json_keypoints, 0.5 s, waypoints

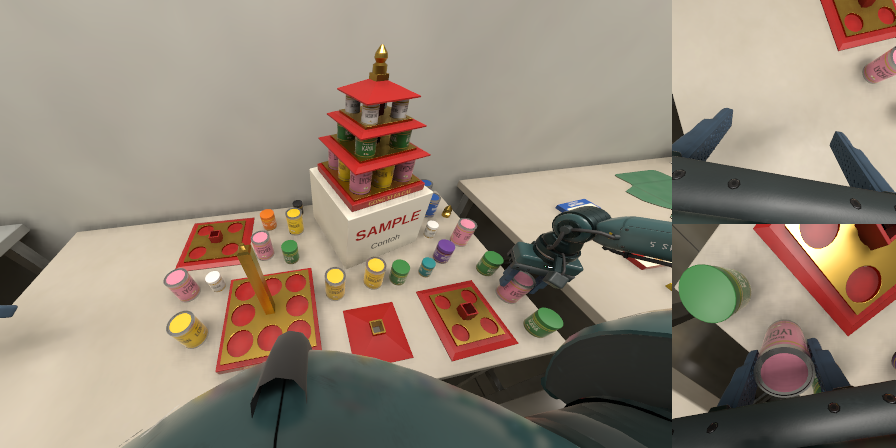R 327 -516 797, 0 0 -100, 49 87 0, 52. L 420 594 903, 43 -25 -87, -50 -87 1, 110. Base. Head -10 44. Camera 110 -14 1295, 71 -12 -69, -17 -99 0
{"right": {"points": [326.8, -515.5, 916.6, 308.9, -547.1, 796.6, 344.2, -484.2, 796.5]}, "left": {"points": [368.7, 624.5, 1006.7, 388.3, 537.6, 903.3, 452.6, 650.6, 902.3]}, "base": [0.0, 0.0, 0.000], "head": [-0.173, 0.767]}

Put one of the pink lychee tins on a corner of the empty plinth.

{"right": {"points": [347.4, -458.6, 976.6, 332.0, -485.0, 856.6, 361.5, -431.6, 856.6]}, "left": {"points": [367.7, 625.3, 1006.9, 387.3, 538.4, 903.5, 451.7, 651.3, 902.5]}, "base": [-0.5, 0.1, 0.000]}
